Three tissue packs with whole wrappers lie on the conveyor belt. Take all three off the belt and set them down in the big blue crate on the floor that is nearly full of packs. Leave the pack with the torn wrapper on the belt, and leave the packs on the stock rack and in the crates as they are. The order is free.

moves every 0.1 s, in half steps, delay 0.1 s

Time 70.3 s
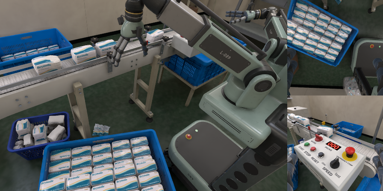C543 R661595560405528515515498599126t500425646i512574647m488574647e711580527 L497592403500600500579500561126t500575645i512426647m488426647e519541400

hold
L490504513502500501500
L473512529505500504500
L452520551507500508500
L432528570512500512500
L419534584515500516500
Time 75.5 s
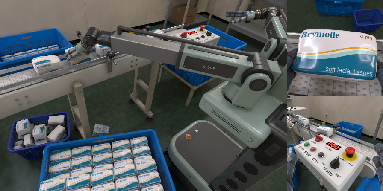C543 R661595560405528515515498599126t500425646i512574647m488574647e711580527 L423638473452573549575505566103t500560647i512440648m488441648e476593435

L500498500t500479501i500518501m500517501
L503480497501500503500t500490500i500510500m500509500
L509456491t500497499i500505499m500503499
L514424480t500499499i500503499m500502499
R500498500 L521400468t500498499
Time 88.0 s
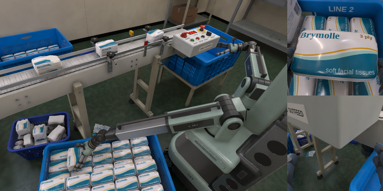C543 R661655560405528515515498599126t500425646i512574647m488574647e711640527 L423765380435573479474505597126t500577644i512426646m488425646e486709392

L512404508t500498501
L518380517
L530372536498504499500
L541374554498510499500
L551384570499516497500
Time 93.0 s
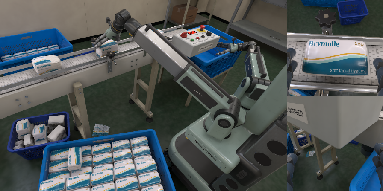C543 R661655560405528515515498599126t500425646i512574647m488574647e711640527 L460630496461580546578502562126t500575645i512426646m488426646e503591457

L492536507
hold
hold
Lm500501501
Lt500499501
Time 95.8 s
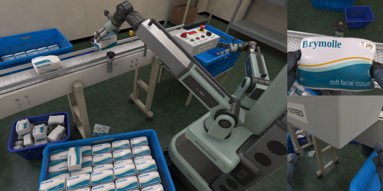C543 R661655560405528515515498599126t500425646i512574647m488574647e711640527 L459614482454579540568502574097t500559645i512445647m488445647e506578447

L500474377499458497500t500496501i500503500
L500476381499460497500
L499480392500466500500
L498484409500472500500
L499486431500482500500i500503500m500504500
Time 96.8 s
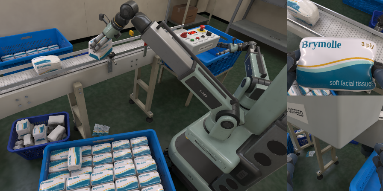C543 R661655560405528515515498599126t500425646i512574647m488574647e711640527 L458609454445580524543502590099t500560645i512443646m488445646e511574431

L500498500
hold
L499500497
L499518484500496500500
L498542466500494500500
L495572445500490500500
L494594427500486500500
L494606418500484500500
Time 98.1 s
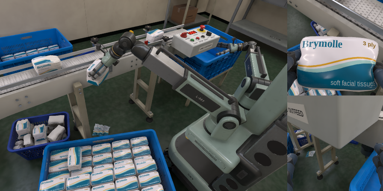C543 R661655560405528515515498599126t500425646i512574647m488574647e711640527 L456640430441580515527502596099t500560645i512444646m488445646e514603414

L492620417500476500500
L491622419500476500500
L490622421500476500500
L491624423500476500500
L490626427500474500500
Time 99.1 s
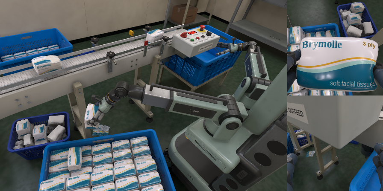C543 R661655560405528515515498599126t500425646i512574647m488574647e711640527 L452688400440580496495501600099t500560645i512444646m488445646e513641400

L483636450500480500500
L483638455500480500500
L484640459500482500500
L484640464500484500500
L487642467500488500500
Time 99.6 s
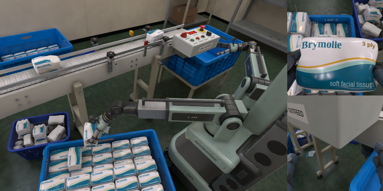C543 R661655560405528515515498599126t500425646i512574647m488574647e711640527 L448719390441580487480501598099t500560645i512444646m488445646e508668396

L490642473
L493644481
L498642490
L500630496
L501614498
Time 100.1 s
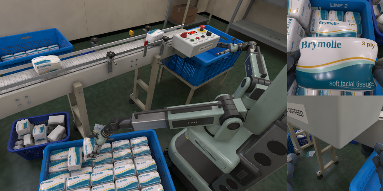C543 R661655560405528515515498599126t500425646i512574647m488574647e711640527 L446745385442580484476501597099t500560645i512444646m488445646e505688394

L500588500
L500566500
L502538501
L502518501
hold
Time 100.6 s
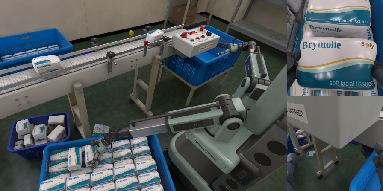C543 R661655560405528515515498599126t500425646i512574647m488574647e711640527 L446763385442580484476501597099t500560645i512444646m488445646e504704394

hold
L500500500
hold
hold
hold
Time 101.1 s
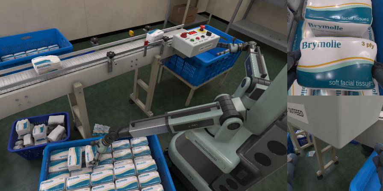C543 R661655560405528515515498599126t500425646i512574647m488574647e711640527 L446764385442580484476501597099t500560645i512444646m488445646e504704394

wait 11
L500500500t500497501i500502501m500502501
Lt500504502i500495502m500495502
Lt500512501i500487501m500490502
Lt500512500i500485500m500489501
Lt500508500i500487499m500486499
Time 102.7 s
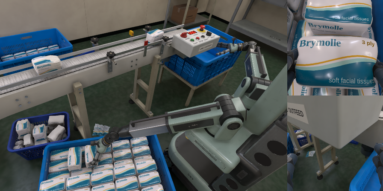C543 R661655560405528515515498599126t500425646i512574647m488574647e711640527 L446764385442580484476501597118t500569646i512434647m488436647e504704394

Lt500505499i500494499m500488498
Lt500503499i500499500m500491498
Lm500498499
L500486500m500503501
L504460502t500499500m500504501
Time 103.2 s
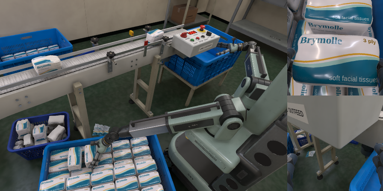C543 R661655560405528515515498599126t500425646i512574647m488574647e711640527 L446764385442580484476501597126t500578644i512425646m488423645e504704394

L509424504m500503501
L515392511t500498501
L525376527
L537376548
L549384569500504500500
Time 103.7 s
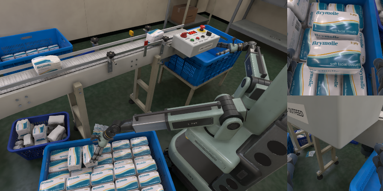C543 R661655560405528515515498599126t500425646i512574647m488574647e711640527 L450745389442580485476501597126t500575645i512425646m488425646e509687396

L557396586500508500500
L562404595501512498500
L566410601499516497500
L567412602500518496500
L567414602500520496500
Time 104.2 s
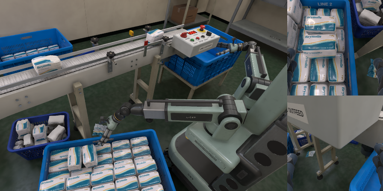C543 R661655560405528515515498599126t500425646i512574647m488574647e711640527 L461727405441580488483502598126t500575645i512425646m488426646e519673406

L566414601502520496500
L566414601501522498500
L567414602502522496500
L567414602502524496500
L567414602500524496500
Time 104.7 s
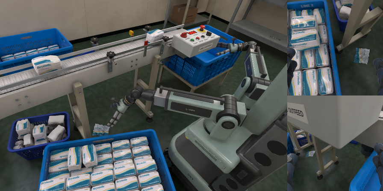C543 R661655560405528515515498599126t500425646i512574647m488574647e711640527 L476708428442582498499502600126t500575645i512425646m488426646e534655420

L566414601500526496500
L566414601502526496500
L566414599502526496500
L566412599502526496500
L566412599500528496500
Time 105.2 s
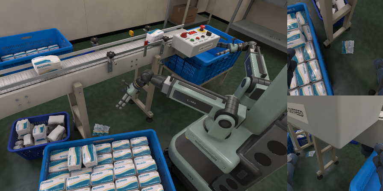C543 R661655560405528515515498599126t500425646i512574647m488574647e711640527 L489690449445583508517501599126t500575645i512425646m488426646e544641431

L565410598500528496500
L565410598502528496500
L565408598502528496500
L565408596502528496500
L565406596500528496500
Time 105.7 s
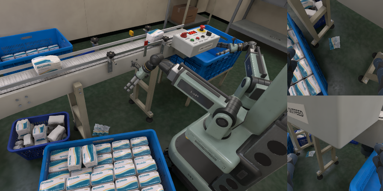C543 R661655560405528515515498599126t500425646i512574647m488574647e711640527 L501674467449584518533501594126t500575645i512425646m488426646e551630440

L565406596501528494500
L565406596501526494500
L565406594502526496500
L565404594502526496500
L565404594502526496500
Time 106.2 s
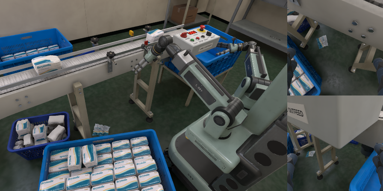C543 R661655560405528515515498599126t500425646i512574647m488574647e711640527 L515655486456586527550499586126t500575645i512425646m488426646e557614452

L564404596502524496500
L563408597502524496500
L561410601502524496500
L559416607502522496500
L555424614502522496500
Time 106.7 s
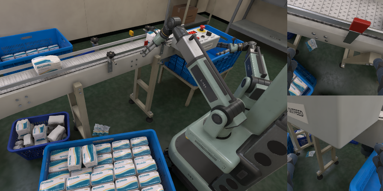C543 R661655560405528515515498599126t500425646i512574647m488574647e711640527 L529635509463586535565497576126t500575645i512425646m488426646e563594469

L551432623500520496500
L546442629502520496500
L539452635501518498500
L533464634501514498500
L525476631501510498500
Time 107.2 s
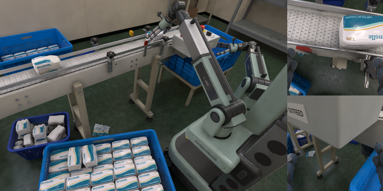C543 R661655560405528515515498599126t500425646i512574647m488574647e711640527 L538623534470587539574496567126t500575645i512425646m488426646e566583491

L519486617
L512494594
L506498567
hold
L501498516
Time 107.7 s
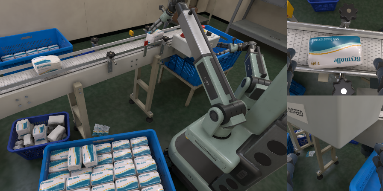C543 R661655560405528515515498599126t500425646i512574647m488574647e711640527 L541622553471587540576495565126t500575645i512425646m488426646e567580508

hold
hold
hold
L491520505501494503500
L484540510502488505500
L482562516502484505500
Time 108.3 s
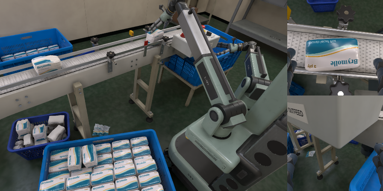C543 R661655560405528515515498599126t500425646i512574647m488574647e711640527 L540623554470587540575496566126t500575645i512425646m488426646e567583509

L482572516502484505500
L485568513
L489556510
L493536506
hold
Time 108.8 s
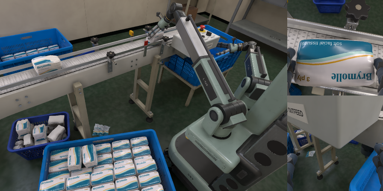C543 R661655560405528515515498599126t500425646i512574647m488574647e711640527 L537635556465586538570497572126t500575645i512425646m488425646e567593512

hold
hold
Lt500499501m500501501
hold
Lt500494500i500511500m500511500
Lt500488502i500505502m500506502
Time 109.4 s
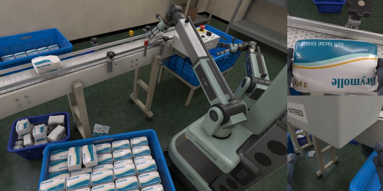C543 R661655560405528515515498599126t500425646i512574647m488574647e711640527 L537638557465586538569497572126t500576645i512426646m488425646e567595512

Lt500481505i500513504m500514504
Lt500468504i500522504m500523504
Lt500466503i500527504m500528504
Li500522502
L498486499t500478499i500518500m500519501
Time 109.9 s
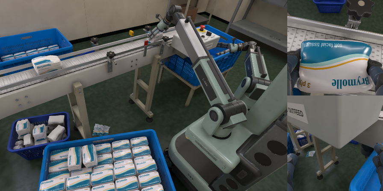C543 R661655560405528515515498599126t500425646i512574647m488574647e711640527 L537637557465586538569497572090t500551650i512445651m488444650e567595512

L498464499t500480498i500516499m500518500
L498432495502500501500t500483497i500514499m500516499
L497402488504500502500t500489497i500509498m500512498
L503390466504496502500t500495498i500505498m500508498
L509398438500490500500t500497498i500503498m500506498
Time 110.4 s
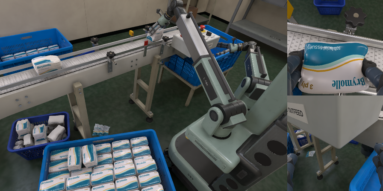C543 R661655560405528515515498599126t500425646i512574647m488574647e711640527 L537627556464585539569497572080t500547648i512451649m488449649e567588511

L516418408498482499500t500496499m500506499
L521440388496474498500t500496499i500504499m500506499
L526456378498466499500t500495500i500504500m500505500
L528466372498462499500t500496500i500503500m500505500
L528472374498462499500t500496500i500503500m500504500
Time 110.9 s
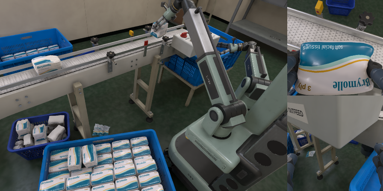C543 R661655560405528515515498599126t500425646i512574647m488574647e711640527 L540613536459585532558497582091t500554646i512447647m488446647e572574499

L525476379498464499500t500496500i500503500
L524478392498470499500
L520482410498476499500t500495500m500505500
L513488433498484499500i500504500
L507492461m500505500
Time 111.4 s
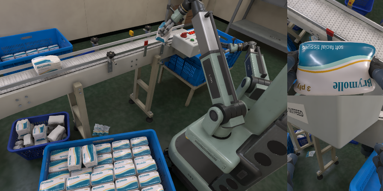C543 R661655560405528515515498599126t500425646i512574647m488574647e711640527 L545608514453586523539497592095t500557645i512445647m488444646e580571483

Lt500495501
Li500504500
Lm500505501
hold
L497502497500498500500
L485518484
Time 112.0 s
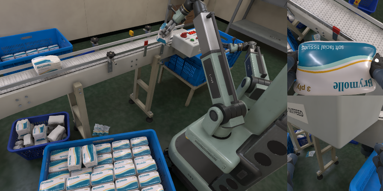C543 R661655560405528515515498599126t500425646i512574647m488574647e711640527 L546608511453586521537497593096t500558645i512445646m488444646e582571479

L470538469502496501500
L452564451500494500500
L441582437500492500500
L432594429500490500500
L429598425500488500500
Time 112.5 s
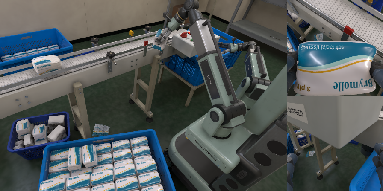C543 R661655560405528515515498599126t500425646i512574647m488574647e711640527 L537620501452586519532497595096t500558645i512445646m488444646e575583471

L428600422500486500500
L428600422500486500500
L428600422500486500500
L431600422499486502500
L431600420499486502500
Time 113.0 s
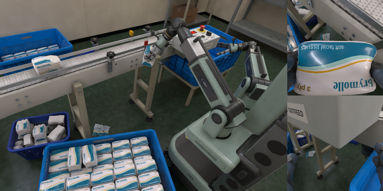C543 R661655560405528515515498599126t500425646i512574647m488574647e711640527 L522641486450586515523497597096t500558645i512445646m488444646e565601459

L432598418500484500500
L433598416500484500500
L436598415500484500500
L437596413500484500500
L440596411500484500500
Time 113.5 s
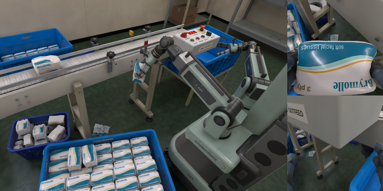C543 R661655560405528515515498599126t500425646i512574647m488574647e711640527 L509661469449586509513497599096t500558645i512445646m488444646e557618447

L441594409500484500500
L442594407500482500500
L443594405499482502500
L445594404497482501500
L448594403497484501500
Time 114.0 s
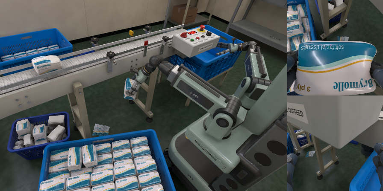C543 R661655560405528515515498599126t500425646i512574647m488574647e711640527 L497681450448585503501497600096t500558645i512445646m488444646e549633435

L449592401500484500500
L450590399500484500500
L450588398500484500500
L453588397500486500500
L454588395500486500500
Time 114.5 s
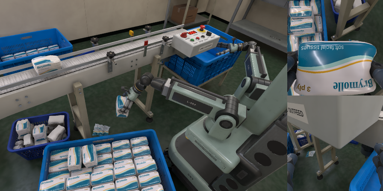C543 R661655560405528515515498599126t500425646i512574647m488574647e711640527 L487698432448586498491497600096t500558645i512445646m488444646e542645424

L457588394500486500500
L457588394500486500500
L457590394498488499500
L456592396497488501500
L459596399497490501500
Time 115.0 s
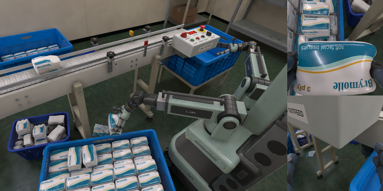C543 R661655560405528515515498599126t500425646i512574647m488574647e711640527 L477718408449586493481497598096t500558645i512445646m488444646e532662407

L460600405499492502500
L464608415500494500500
L469618428
L481626451
L489632471
